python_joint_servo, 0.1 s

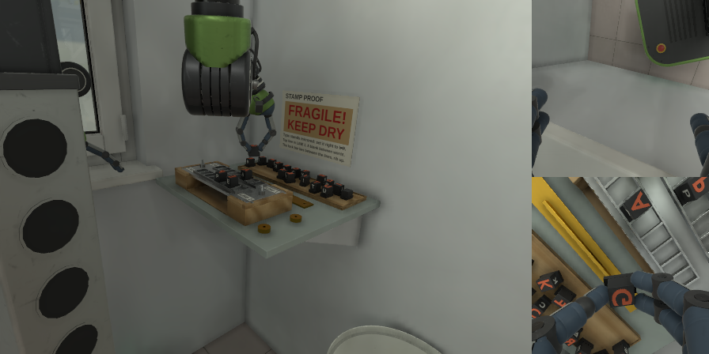R joints -26 -1 107 -37 -98 -105, 445 -110 126, -3 4 -100, -54 84 5, 19, tips 0 -18 145, 12 18 147, -12 19 147. L joints -22 -49 126 0 -97 2, 153 193 52, 32 -11 -94, -88 32 -34, 126, tips 0 75 145, 12 -74 147, -12 -74 147. Torso joints 791. Base. Camera -312 -472 309, 87 37 -31, 41 -91 4
right.servo_j([-0.451, -0.025, 1.868, -0.651, -1.713, -1.829])
right.gripper.move(0.019)
right.move_thumb(0.000, -0.018, 0.145)
right.move_index(0.012, 0.018, 0.147)
right.move_middle(-0.012, 0.019, 0.147)
left.servo_j([-0.386, -0.852, 2.201, 0.008, -1.697, 0.036])
left.gripper.move(0.126)
left.move_thumb(0.000, 0.075, 0.145)
left.move_index(0.012, -0.074, 0.147)
left.move_middle(-0.012, -0.074, 0.147)
torso.move(0.791)
base.move(0.000, 0.000, 0.000)

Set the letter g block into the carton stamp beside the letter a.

right.servo_j([-0.511, -0.209, 2.047, -0.564, -1.507, -2.118])
right.gripper.move(0.004)
right.move_thumb(0.000, -0.012, 0.143)
right.move_index(0.012, 0.013, 0.145)
right.move_middle(-0.012, 0.016, 0.145)
left.servo_j([-0.387, -0.852, 2.201, 0.008, -1.697, 0.037])
